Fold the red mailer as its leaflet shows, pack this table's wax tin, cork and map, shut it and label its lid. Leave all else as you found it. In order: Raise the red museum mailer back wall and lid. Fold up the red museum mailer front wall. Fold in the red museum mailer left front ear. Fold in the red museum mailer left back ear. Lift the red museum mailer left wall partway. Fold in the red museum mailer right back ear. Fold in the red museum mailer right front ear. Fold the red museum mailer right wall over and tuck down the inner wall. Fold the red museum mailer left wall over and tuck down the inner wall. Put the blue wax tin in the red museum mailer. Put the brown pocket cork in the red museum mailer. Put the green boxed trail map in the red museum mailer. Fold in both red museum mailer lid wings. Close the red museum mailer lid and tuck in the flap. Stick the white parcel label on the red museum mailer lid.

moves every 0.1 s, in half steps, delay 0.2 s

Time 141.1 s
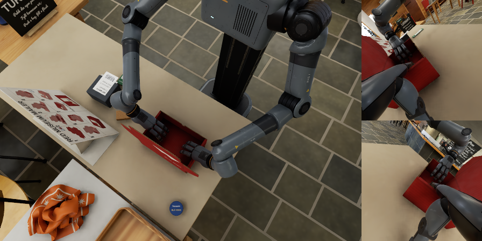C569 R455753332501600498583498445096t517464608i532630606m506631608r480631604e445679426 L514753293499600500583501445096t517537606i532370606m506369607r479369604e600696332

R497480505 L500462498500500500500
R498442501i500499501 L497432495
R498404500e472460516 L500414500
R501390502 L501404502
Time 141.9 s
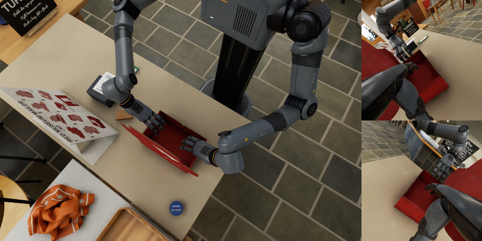C569 R451728334499600499579500439096t517465608i531627610m506628610r480628606e437669434 L517727290499600499585500447096t517534608i531373609m506372610r480372607e605692328

R414494557500564500500t500513507i498486509m500488509r501488508 L579480427502466499500t500489506i499511508m500512508r501514509
R415512547500566500500i498486507m500487507r501487508 L565480419500464500500t500491504i499511507m500512507r501513508
R416534531500566500500i499487506m500486505r501488506 L544484410498462500500t500494503i499512507m500512506r501512505
R424562508500560500500t500504501i499488503m500487503r501488503 L507492403500462498500t500496501i499513504m500512503r501513502
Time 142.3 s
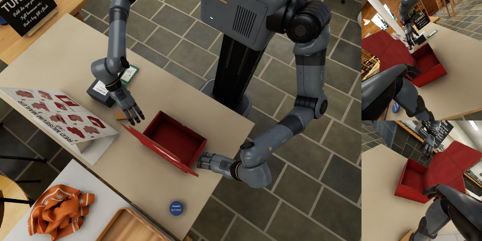C569 R433727346500600500544500410096t517479619i529610622m506613622r481613618e437665452 L533722274499600500595501468096t517521618i530388620m506387621r482388619e613690328

R438574491500552502500t499504501i499491501m500489501r501488501 L473496399500462498500t500496502i499511502m500511501r501510501
R465552490501530502500t499505502m500489500r501488500 L450500401498462500500t500495503i500504501m500505500
R489520495500510502500t500508504i500496500m500495500r500495500 L440502409498462500500t500491504i500502499m500503500
Rt500509503i500496500m500496500r500496500 L430506423498464500500t500497501i500498499
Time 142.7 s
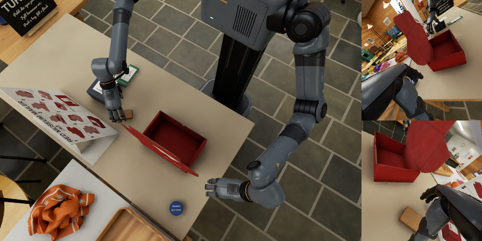C569 R420739346500600500509500400093t517486621i528596625m506596624r483596621e440670454 L528721250500600501600500500096t517515621i528401625m506401624r483401621e604686321

R504500501500500500500t500509502 L418510437496464499500t500491502i500505500m500504500
R502502500t500508501 L403518460496462499500t500498500i500501500m500501500
Rt500506500 L393526482498462500500t500495501
Rt500501500 L392536497498462500500i500498500
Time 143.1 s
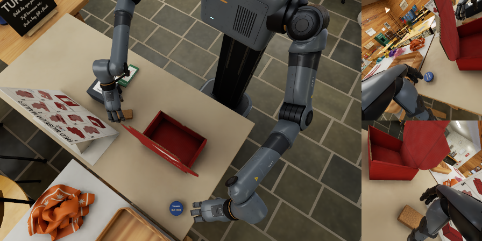C569 R420739346500600500508500400081t517496624i528592625m506594625r483594621e440670454 L513723239500600501597500525087t517507623i528404625m506403624r483402621e588682315

Rt500505501i500497500m500498500 L399546500496464499500
Rt500502500i500501500m500499500 L409562503496470501500
Ri500501500 L421568502498478501500
Rm500501500 L452546503498488500500
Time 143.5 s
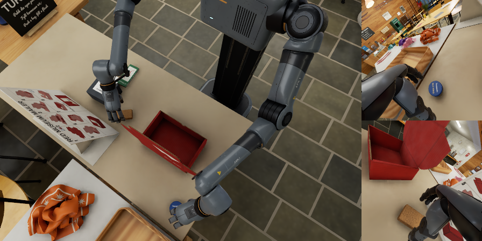C569 R420739346500600500508500400075t517501624i528591625m506592625r483593621e440670454 L492733238500600500587500549086t517505624i528402625m506402624r483402621e570681317

L481516502
hold
L501500502
hold
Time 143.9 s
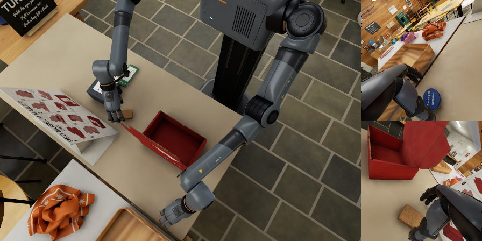C569 R420739346500600500508500400076t517501624i528593625m506593625r483593621e440670454 L486739238500600500584500554086t517505624i528402625m506402624r483402621e563678318

hold
L498502500
L498502500
hold
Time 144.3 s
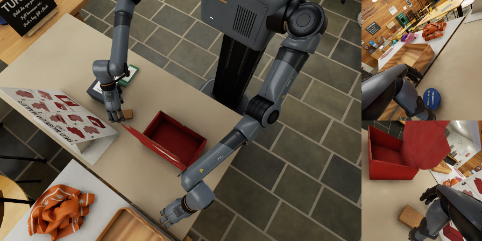C569 R420739346500600500509500400076t517501624i528593625m506593625r483593621e440670453 L486739238500600500584500554086t517505624i528402625m506402624r483402621e563678318

hold
L500518502
L499538504
L499546504
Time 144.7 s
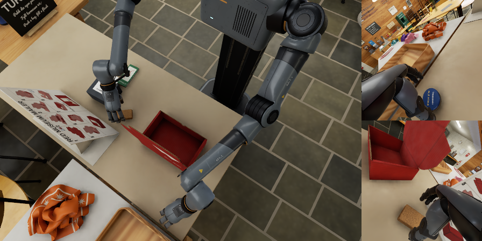C569 R420739346500600500509500400076t517501624i528593625m506593625r483593621e440670453 L486741238500600500584500554086t517505624i528402625m506402624r483402621e562678318

L500544502
L504540501
R499502498 L505538503
L504532501
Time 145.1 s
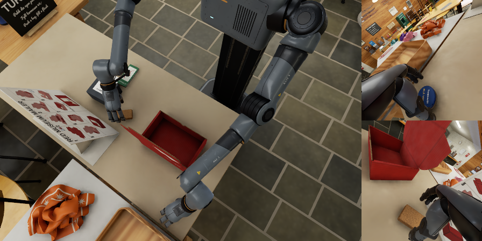C569 R420739347500600500509500400076t517501624i528593625m506593625r483593621e440670453 L486747238499600499584502554086t517505624i528402625m506402624r483402621e557675318

L504530501
hold
Lt500498500i500502500m500503500r500502500
Lt500495500i500504500m500505500r500504500
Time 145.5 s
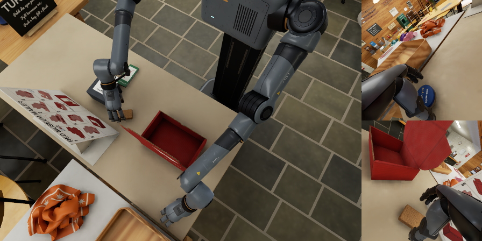C569 R421739347500600500509500400076t517501624i528593625m506593625r483593621e440670453 L486748238499600498584502554086t517505624i528402625m506402624r483402621e556674318

R495504495 Li500504500m500505500
Lt500496500i500504500m500505500r500504500
R496504493 Lt500496500i500504500m500505500r500504500
Lt500496500i500504500m500505500r500504500
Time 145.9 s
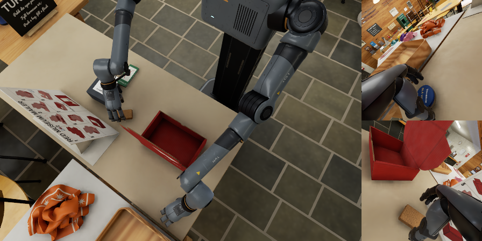C569 R420739347500600500509500400076t517501624i528593625m506593625r483593621e440670453 L485748238499600498584502554075t517499624i528407625m506408624r483406621e556674318

Lt499496500i500504500m500505500r500504500
Lt499496500i500504500m500505500r500504500
Lt500496500i500504500m500505500r500504500
Lt500496500i500504500m500505500r500505500
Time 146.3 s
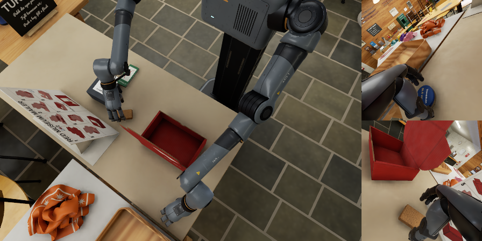C569 R420739347500600500509500400076t517501624i528593625m506593625r483593621e440670453 L485748238499600498584502554066t517495624i527412625m506414624r484411621e556674318

Lt500497500i500504500m500505500r500505500
Lt500496500i500504500m500505500r500505500
Li500504500m500505500r500505500
Lt500496500i500505500m500505500r500505500
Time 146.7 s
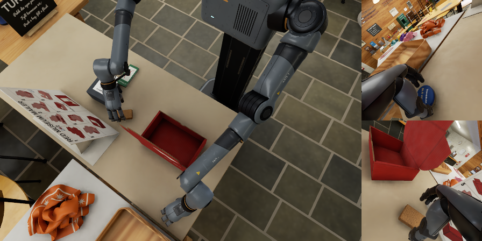C569 R421738347500600500509500400076t517501624i528593625m506593625r483593621e440670453 L485748238499600498584502554056t517491624i527417625m506421624r484417621e556674318

Lt500496500i500505500m500505500r500505500
Lt500501500i500505500m500499500r500505500
Li500505500m500499500r500505500
Li500505500r500505500
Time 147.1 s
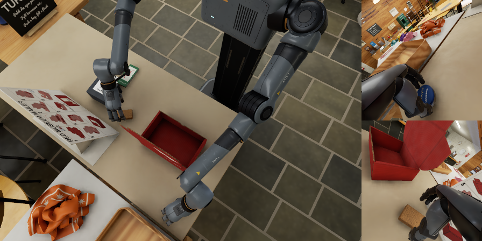C569 R421738347500600500509500400076t517501624i528593625m506593625r483593621e440670453 L485748238499600498584502554050t517490624i526422625m506423625r485423621e556674318

Li499506500r500505500
Lt500496500i500502500m500501500
Lt500491499i500502499m500502499
hold
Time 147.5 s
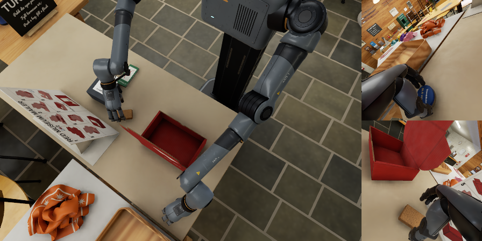C569 R420738347500600500509500400076t517501624i528593625m506593625r483593621e440670453 L485748238499600498584502554050t517491624i526426625m506423625r485429621e556674318

L505524503t501492500i500504499m500503500r500502500
L503512503t501493500i500505500
L504492501t501493500m500503500r500503500
L504460501t500494500i500504500m500503500
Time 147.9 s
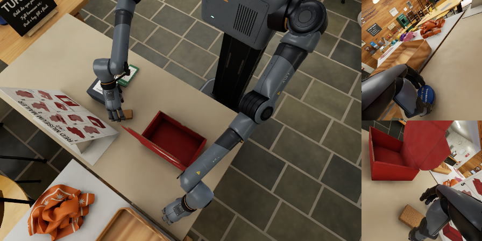C569 R420739347500600500508500400076t517501624i528593625m506593625r483593621e440670454 L486747238499600499584501554039t517483623i526430624m506425624r485431621e557675318

L502426500t500493499i500506499m500505499r500504500
L500406500t499499500i500501500m500501500
L503438503t500496500i500503500m500504500r500506500
R502500500 Li500502501m500503501r500506500
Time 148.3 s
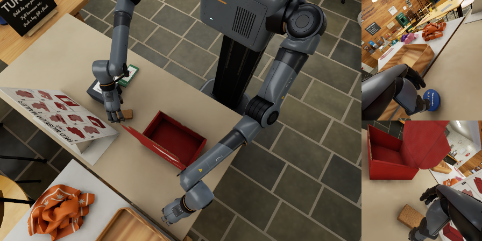C569 R420739346500600500508500400076t517501624i528593625m506593625r483593621e440670454 L486734238500600499584500554029t517477623i525434624m506429624r486434621e565679318

Lm500504501r501506500
Lt500496500i500504500m500504500r501506500
Lt500496500i500505500m500505500r501506500
Lt500496500i500505500m500505500r501506500
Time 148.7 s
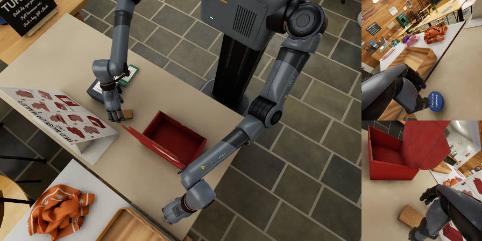C569 R420739346500600500508500400076t517501624i528593625m506593625r483593621e440670454 L486731238500600500584500554023t517474623i525436625m506433625r486441621e566679317

L501498502t500496500i500505500m500505500r500506500
R500500500 Lt500496500i499505500m500505500
Lt500496500i499505500m500505500
Lt500496500i499505500m500505500
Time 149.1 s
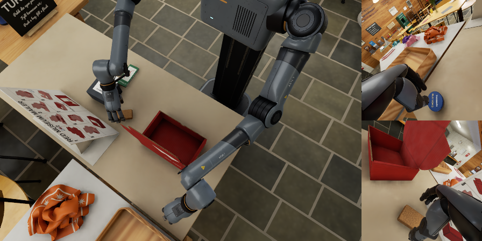C569 R420739346500600500508500400076t517501624i528593625m506593625r483593621e440670453 L486731239500600500584500554012t517469623i524443625m506439625r487448621e566679317

Lt499496500i500505500m500505500
L500500500t499496501m500506500
Lt500496500m500505499
Lt500495500m500504500
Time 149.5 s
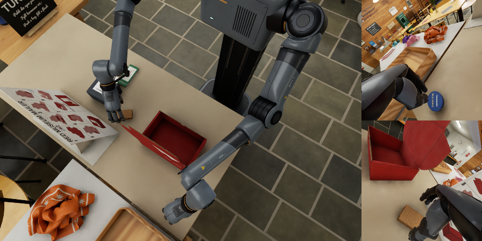C569 R420739346500600500509500400076t517501624i528593625m506593625r483593621e440670453 L486731238500600500584500554001t517465624i524448625m506445625r487449621e566679317

Lt500499500i501494501m500497500r500495500
L500504500t500506500i501492499m500490500r499494499
L500506500t500512500i501486500m500486500r499489500
L500508500t500516500i502483500m500484500r499486500
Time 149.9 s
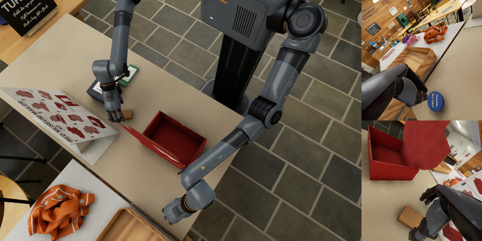C569 R420739346500600500508500400076t517501624i528593625m506593625r483593621e440670453 L486731238500600500584500554002t517463624i524445625m506445625r487445621e566679317

L500508500t500518500i502483500m500483500r499484500
L500508500t500519500i502481500m500482500r498482500
L500508500500498500500t500519500i502481500m500481500r498479500
L500508500t500517500i502483500m500483500r499484501
